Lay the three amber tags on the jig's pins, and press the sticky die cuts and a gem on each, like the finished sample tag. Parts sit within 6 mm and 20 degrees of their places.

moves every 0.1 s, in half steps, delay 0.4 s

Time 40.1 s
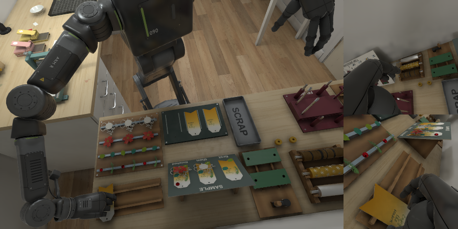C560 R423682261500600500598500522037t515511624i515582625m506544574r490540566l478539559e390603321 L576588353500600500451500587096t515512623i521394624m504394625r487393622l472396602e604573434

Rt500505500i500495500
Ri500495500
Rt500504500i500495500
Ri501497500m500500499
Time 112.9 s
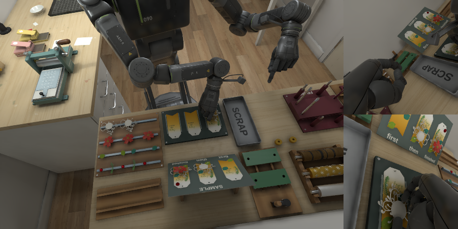C560 R529686353495600501469499405019t517522607i518569608m506544568r490542560l478540554e462626366 L592648376491596474529528592000t533422594i529390622m506460564r490462559l478462555e577652466

R496508500
hold
hold
R497504499l501500500
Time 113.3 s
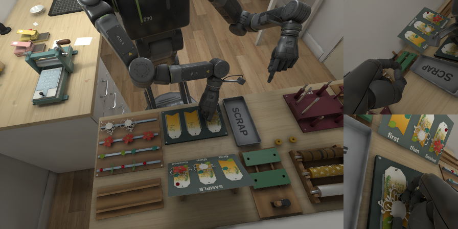C560 R529687353495600501469499405019t517522606i517569608m506544568r490542560l478540554e462626366 L591648377491596474529528592000t533422594i529390622m506460564r490462559l478462555e577652466

R497498499i500497500
Rt500501500i500499500l500500499
Rt500499500i500501500l499500500
Rt500498500i500502500
Rt500497500i500503500
Rt499497500i500504500
Rt498494502i499507500m500500501r500500501l501500501
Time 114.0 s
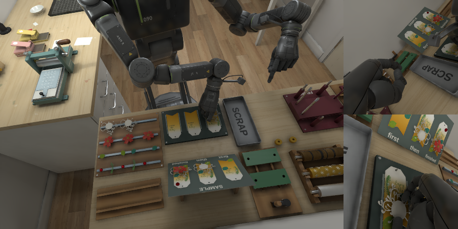C560 R529687353495600501469499405019t517522606i517569608m506544568r490542560l479540554e462626366 L592648376491596474529528592000t533422594i529390622m506460564r490462559l478462555e577652466

Rt498493502m500500503r500500502l501499502
Rt500497500m500500505l501499503
Rt500500499r500500502l501499503
Rt501502499m500500503r500500502
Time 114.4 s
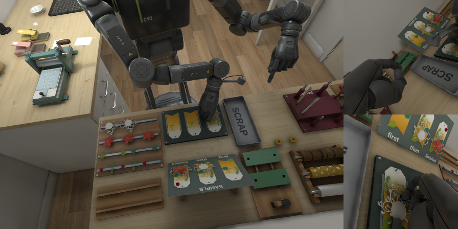C560 R529687353495600501468499405024t516519606i517573608m506544568r490542560l478540555e462626366 L592648376491596474529528592000t533422594i529390622m506460564r490462559l478462555e577652466

Rr500500502l500500502
hold
Rr500499501l500500501
Rr500499501
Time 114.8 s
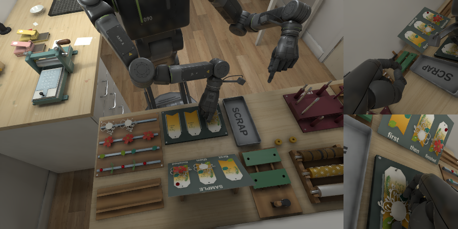C560 R529687353495600501469499405030t515516607i516578608m506544573r490542563l479539558e462626366 L592648376491596474529528592000t533422594i529390622m506460564r490462559l478462555e577652466

hold
R498494501r500499501
R496488500t500499500i499501500
R487470498500498500500
R473456492500496500500e478478471
R446454484499494498500e449478457
R420464475499492498500e423484450
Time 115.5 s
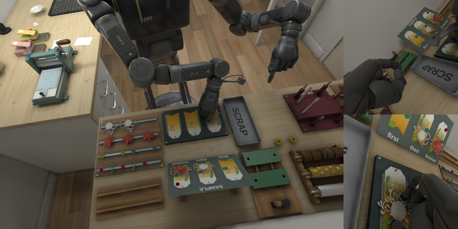C560 R529687353495600501469499405029t516516607i516578608m506544574r490540566l478539559e462626366 L592648376491596474529528592000t533422594i529390622m506460564r490462559l478462555e577652466

R402478469499490498500e404490452
R396490467498490501500e396492458
R396496467497488499500e393490467
R397498469499488498500e388486474
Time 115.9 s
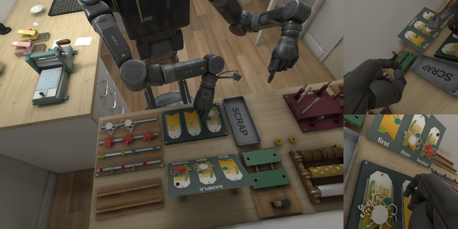C560 R521679351496600500472499404030t516516607i516578608m506544574r490540566l478539559e456623360 L592648376491596474529528592000t533422594i529390622m506460564r490462559l478462555e577652466

R397498469499488498500e386482482
R396498467497488499500e384480492
R396498467497488499500e382476500
R396500467499488498500e382472509
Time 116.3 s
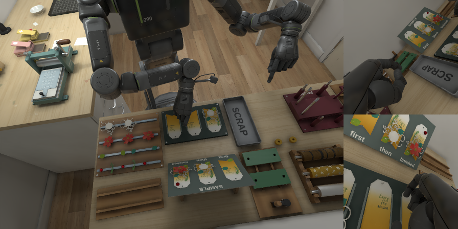C560 R500677344497600498480498402030t516516607i516578608m506544574r490540566l478539559e433621351 L591648376491596474529528592000t533422594i529390622m506460564r490462559l478462555e577652466

R397500469499488498500e384470517
R402498469499490498500e389470526
R413500474499492498500e405474531
R427504478500494500500
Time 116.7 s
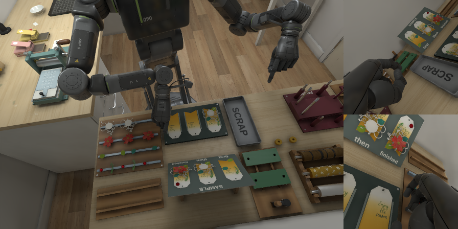C560 R478677337498600497489496401030t516516607i516578608m506544574r490540566l478539559e408616348 L592648376491596474529528592000t533422594i529390622m506460564r490462559l478462555e577652466

R449512485500496500500
R469518489500496500500
R486514494
hold
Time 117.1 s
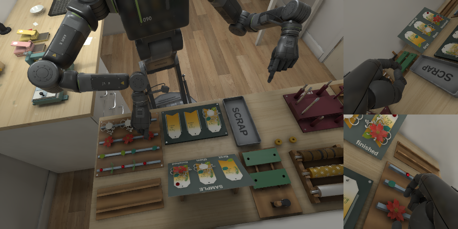C560 R459677331500600496496496400030t516516607i516578608m506544574r490540566l478539560e385610353 L591648376491596474529528592000t533422594i529390622m506460564r490462559l478462555e577652466

hold
hold
hold
hold
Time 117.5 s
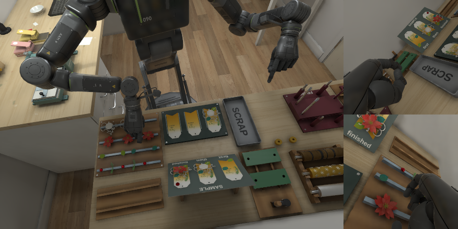C560 R453680329500600496498496400030t516516607i516578608m506544574r490540566l478539560e378609357 L591648376491596474529528592000t533422594i529390622m506460564r490462559l478462555e577652466

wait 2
R512516498499502498500
R523532497
R517530498
R506518499
R500510500
R498508501
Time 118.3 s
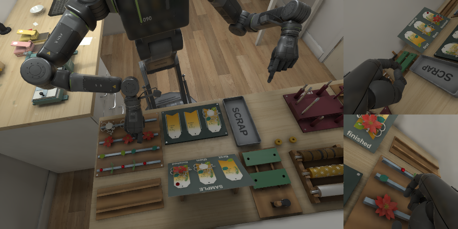C560 R454681328500600496497496400030t516516607i516578608m506544574r490540566l478539560e379610357 L591648376491596474529528592000t533422594i529390622m506460564r490462559l478462555e577652466

hold
hold
Rt500502500i500497500
Rt501505500i501495500
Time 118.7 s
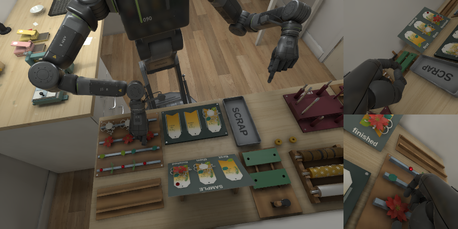C560 R457686328500600496497496400030t516516607i516578608m506544574r490540566l478539560e382614356 L592648376491596474529528592000t533422594i529390622m506460564r490462559l478462555e577652466

hold
Rt501505500i501495500
Ri500495500
Ri500495500
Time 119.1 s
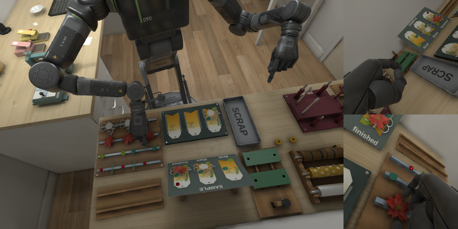C560 R457686328500600496497496400029t516517607i516577608m506544574r490540566l478539560e382614356 L591648376491596474529528592000t533422594i529390622m506460564r490462559l478462555e577652466

Ri500495500
Rt500502499i501495500
Rt500504500i500495500
Ri501495500
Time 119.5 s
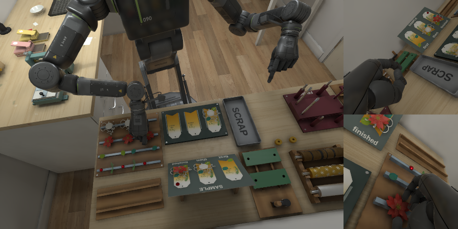C560 R457686328500600496497496400020t517522607i517570608m506544574r490540566l478539560e382614356 L591648376491596474529528592000t533422594i529390622m506460564r490462559l478462555e577652466

Rt500499500i501495500
Rt500502499i500498499r500500499
Rt500503498i500497498m500500497r500500497l501501498
Rt501503499
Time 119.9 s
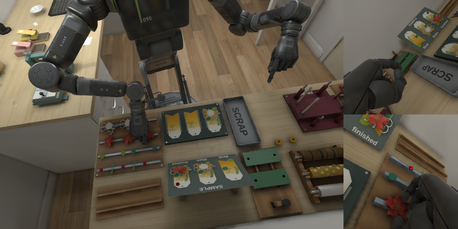C560 R456686328500600495497495400016t517524607i517566608m506544574r490540566l478539560e382614356 L591648376491596474529528592000t533422594i529390622m506460564r490462559l478462555e577652466

Rt501503499i501496498m500500497r500500497l501500497
Rm500500497r500500497l500500498
Rm500500497r500500497l500500498
hold
R500500500m500500498r500501498l500501498
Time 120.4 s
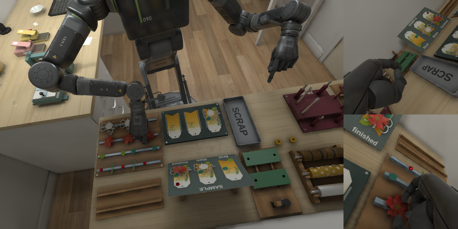C560 R456686328500600495497495400014t516526606i517566608m506544572r490540564l479540558e382614356 L591648376491596474529528592000t533422594i529390622m506460564r490462559l478462555e577652466

R500498500
hold
R500494500r500501499
R505480502t500501499r500501500
R514464504m500500501e512484489
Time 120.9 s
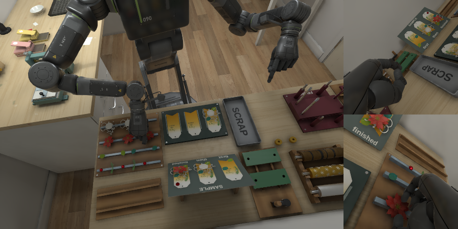C560 R456686328500600496497496400014t517526606i518566608m506544568r490540560l479540555e382614356 L591648377491596474529528592000t533422594i529390622m506460564r490462559l478462555e577652466

R539460513r499500501l500500501e534488479
R564464522i500496499e560500472
R585474531e584512471
R596486535503500501500e597518473
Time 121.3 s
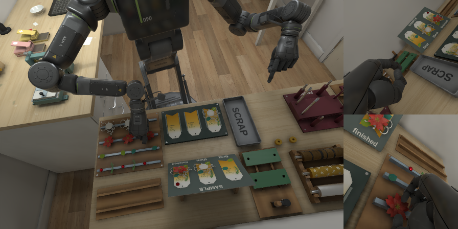C560 R457685328500600496497496400014t517526607i518566608m506544567r490541559l479541554e382613356 L591648376491596474529528592000t533422594i529390622m506460564r490462559l478462555e577652466

R600494535e605522480
R601498536e607524488
R600498537502502499500e606522495
R597498536e606518502
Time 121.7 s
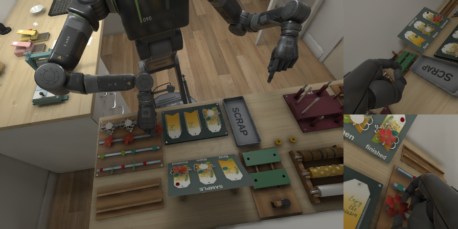C560 R469677333500600495497496400014t518526607i517566608m506544568r490541560l478541555e393613351 L591648376491596474529528592000t533422594i529390622m506460564r490462559l478462555e577652466

R597498536502500499500e603516510
R599498536e603512517
R596500535502500499500e601510523
R593500534502500499500e594508527
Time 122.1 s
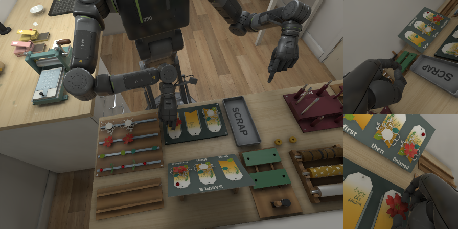C560 R491677340500600497496497400014t518526607i517566608m506544568r490541560l478541555e416617348 L592648376491596474529528592000t533422594i529390622m506460564r490462559l478462555e577652466

R581504529e581516532
R565512524e561530538
R541522517502500499500e538530532
R521524509
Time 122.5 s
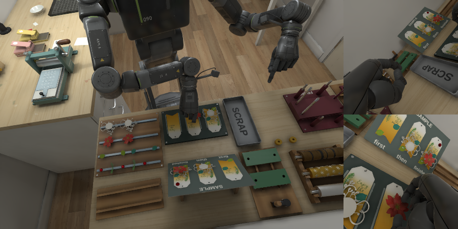C560 R512677348500600499496499400014t518526607i517566608m506544568r490541560l478541555e437620351 L592648376491596474529528592000t533422594i529390622m506460564r490462559l478462555e577652466

R506516503
R501506502
hold
hold
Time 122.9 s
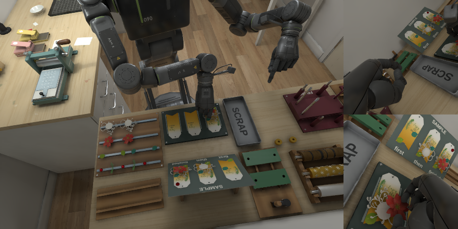C560 R527680353500600500496500400014t518526607i517566608m506544568r490541560l478541555e451625358 L592648376491596474529528592000t533422594i529390622m506460564r490462559l478462555e577652466

R498506501497496506500
R498512501493494513500e517510514
R498514501e511518517
R496512502e502518512
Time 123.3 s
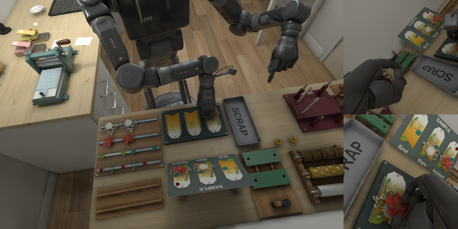C560 R528682353500600500496500400014t518526607i517566608m506544568r490541560l478541555e452626360 L592648376491596474529528592000t533422594i529390622m506460564r490462559l478462555e577652466

R498508501e500512509
R497506499500500500500
R497502499
R498502501
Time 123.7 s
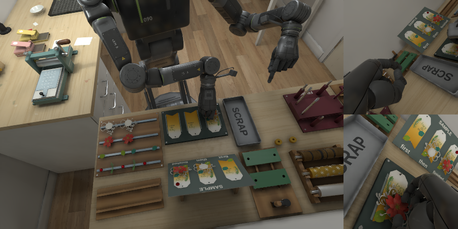C560 R528685353494600497499497400014t518526607i517566608m506544568r490541560l478541555e454628362 L592648376491596474529528592000t533422594i529390622m506460564r490462559l478462555e577652466

R498504501
R498506501
hold
R498504501
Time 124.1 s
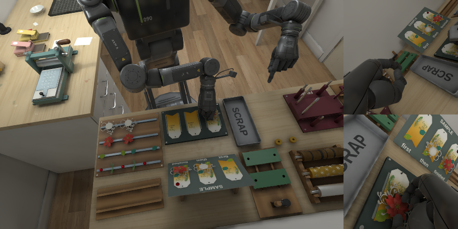C560 R527686353494600497499497400014t518526607i517566608m506544568r490541560l478541555e453629363 L592648376491596474529528592000t533422594i529390622m506460564r490462559l478462555e577652466

R498502501
R498498501t500502499
Rt499500500i500499499m500500502r500500502l501499501
Rt498495500i499506499m500500504l500500502
Rt497492500i499510499m500500506l500500502
Rt499492500i499511500r500500502l500500502
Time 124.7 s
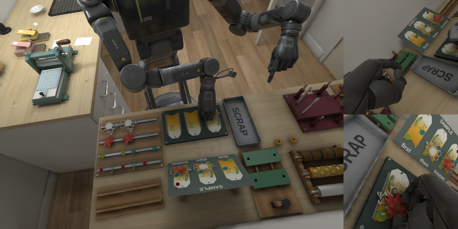C560 R527686353494600497499496400014t518526606i517566608m506544568r490541560l478541555e453630363 L592648377491596474529528592000t533422594i529390622m506460564r490462559l478462555e577652466

hold
Rr500500502l500500501
Ri500500501r500500502l501500501
Ri500499500
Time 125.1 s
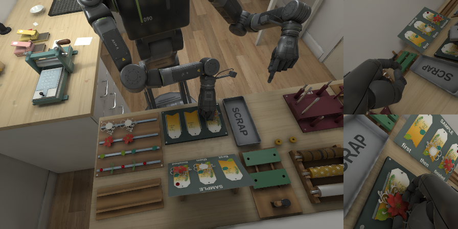C560 R528686354494600497499497400020t516522607i517570607m506544572r490541562l478540557e453630363 L592648376491596474529528592000t533422594i529390622m506460564r490462559l478462555e577652466

hold
Rr500499501l500499501
hold
hold
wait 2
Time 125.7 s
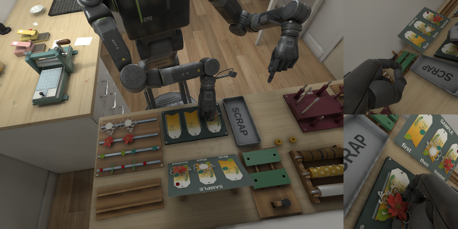C560 R528686354494600497499497400027t516518606i516576607m506544574r490540566l478539559e453630363 L592648376491596474529528592000t533422594i529390622m506460564r490462559l478462555e577652466

R496498500
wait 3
R498494501
R498488501
R498486501505498493500
R498486505509500488500
R500490513511500492500
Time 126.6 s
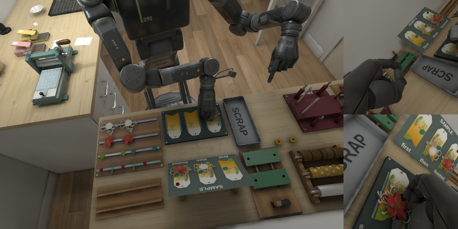C560 R527686354494600497499497400027t516518606i516576607m506544574r490540566l478539559e453630363 L592648376491596474529528592000t533422594i529390622m506460564r490462559l478462555e577652466

R503494523512500496500
R504498525511500499500
R504498520509500500500
R501502511
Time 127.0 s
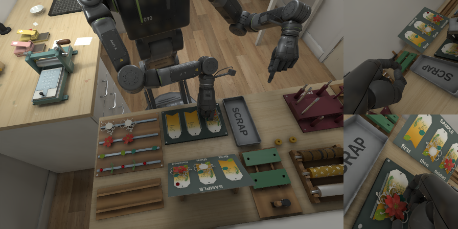C560 R527684354498600500499500400027t516518606i516576607m506544574r490540566l478539559e451630361 L592648376491596474529528592000t533422594i529390622m506460564r490462559l478462555e577652466

R499504503
R497508499
R498508501
R498510501
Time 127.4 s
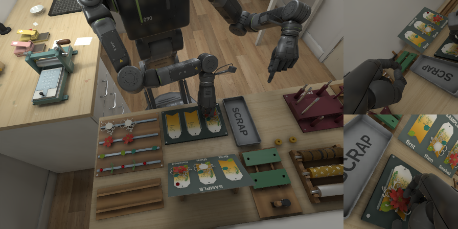C560 R529683359500600508499508400027t516518606i516576607m506544574r490540566l478539559e451631362 L592648376491596474529528592000t533422594i529390622m506460564r490462559l478462555e577652466

R498510501
Ri500501502
R499508503
Ri499502503
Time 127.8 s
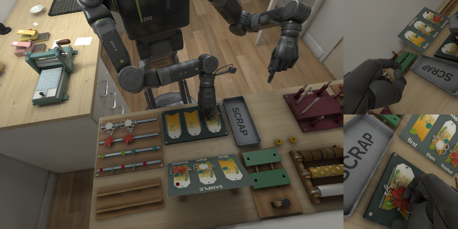C560 R529685359500600508499508400027t516518606i516576607m506544574r490540566l478539559e451631363 L592648376491596474529528592000t533422594i529390622m506460564r490462559l478462555e577652466

hold
Ri499503504
R497504504
R496496502t500502500i499499503
R486480496t501508500i501493501e491488487
R472462486i501496500e478480476
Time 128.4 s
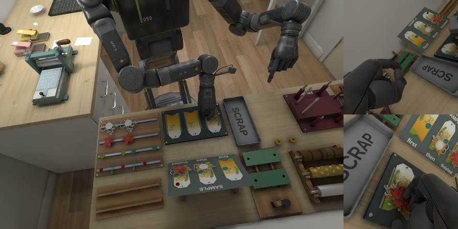C560 R529685359500600507499507400027t516518606i516575606m506544574r490540566l478539559e451632363 L591648377491596474529528592000t533422594i529390622m506460564r490462559l478462555e577652466

R447458469500498500500t500503499i500497498m500500498r500500499l501500499e452480467
R423468458t500500499i500498498m500500497r500500497l501500497e426486463
R407482450498498501500t500499500i500495500m500500501r500500501l501500500e409488465
R404492447498498501500t500502501e403488472
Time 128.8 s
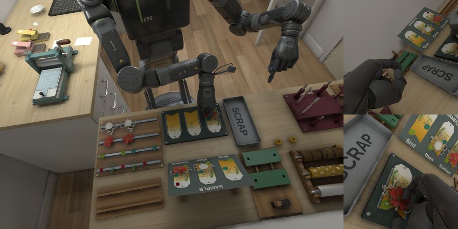C560 R527682359500600508499508400021t516522606i517572608m506544574r490540566l478539559e451631362 L592648377491596474529528592000t533422594i529390622m506460564r490462559l478462555e577652466

R405496446498496501500t500503501i500496501r500500502l500500502e400488479
R405498446497496499500t501504500e399486486
R404500447t500501500i500499500e398482491
R404498447497498499500t500501499i500497499m500500498r500500499l500500499
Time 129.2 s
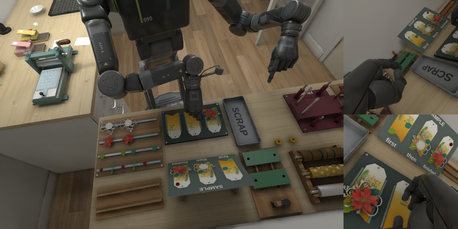C560 R511677350500600507501507400017t517524606i517568607m506544573r490540565l479539558e436627355 L591648376491596474529528592000t533422594i529390622m506460564r490462559l478462555e577652466

R404498447498496501500t500501500i500499500m500499500r501500500l501500500
R404498447498496501500t500501500i500499500r501500500
R405500446497496499500t501501500i500501500m500500501r500500501e407472516
R404500447497496499500r499500500e411468521
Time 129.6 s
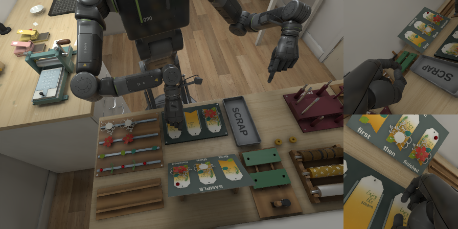C560 R491677338500600505503505400012t517527606i517565608m506544574r490540566l479539560e414624351 L592648376491596474529528592000t533422594i529390622m506460564r490462559l478462555e577652466

R403498446497496499500e412468527
R404498447497498499500e420474532
R404498447496498500500e427470533
R404500447496496500500
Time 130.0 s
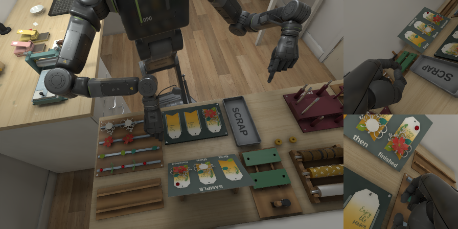C560 R472677327500600504506504400010t517528606i518565608m506543574r490540566l479539560e393620353 L592648376491596474529528592000t533422594i529390622m506460564r490462559l478462555e577652466

R404498445
R405500446497498499500
R405500446497498499500
R405498446498496501500
